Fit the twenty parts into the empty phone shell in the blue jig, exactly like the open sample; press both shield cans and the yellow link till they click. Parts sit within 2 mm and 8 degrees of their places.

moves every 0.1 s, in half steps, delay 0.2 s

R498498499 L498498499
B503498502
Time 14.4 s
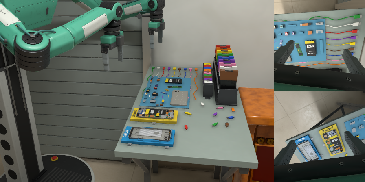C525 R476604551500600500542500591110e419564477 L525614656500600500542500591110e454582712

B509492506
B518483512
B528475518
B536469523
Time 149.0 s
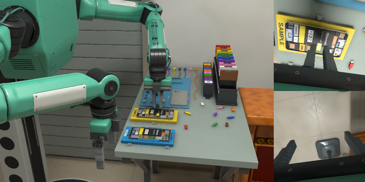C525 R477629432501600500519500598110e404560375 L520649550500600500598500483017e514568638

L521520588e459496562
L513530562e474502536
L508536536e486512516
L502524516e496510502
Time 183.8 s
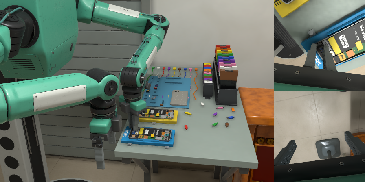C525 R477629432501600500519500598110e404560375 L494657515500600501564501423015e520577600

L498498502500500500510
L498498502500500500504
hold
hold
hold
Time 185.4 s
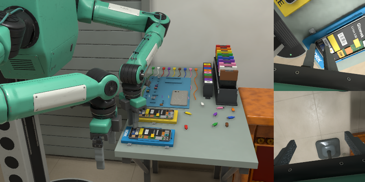C525 R477629432501600500519500598110e404560375 L494654516500600501565501424019e521575600

L527482606500440500500
L529490620500430500500
L529494624500428500500e461492636
L531498626500426500500e451486634
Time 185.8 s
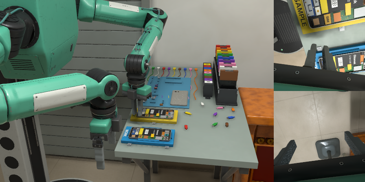C525 R477629432501600500519500598110e404560375 L498650534500600501588501452015e520573617

L531500626500426500500e441486627
L531500628500426500500e431484623
L531498628500426500500
L531498626502428500500
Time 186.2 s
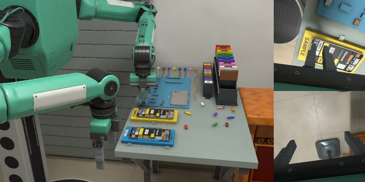C525 R477629432500600500519500598110e404560375 L505650561500600500600500505015e509571646

L531500626502428500500
L531500626500426500500
L531500626500426500500
L533500626502426500500e421468561
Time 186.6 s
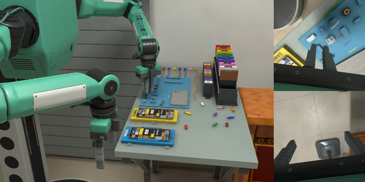C525 R477629433501600500519500598110e404560375 L512650588500600500583500556015e491567670

L531504622502428500500
L527510608500436498500
L521518590500448500500
L513530562500464500500
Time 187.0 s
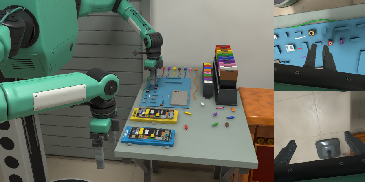C525 R477629433501600500519500598110e404560375 L519650614499600500542500591015e473561684

L510534536500478500500
L504524516
hold
L496498500502500498500
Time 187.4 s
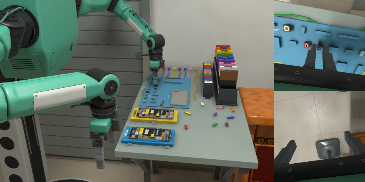C525 R477629433500600500519500598110e404560375 L522657626499600499518501598015e466560688

hold
hold
hold
hold
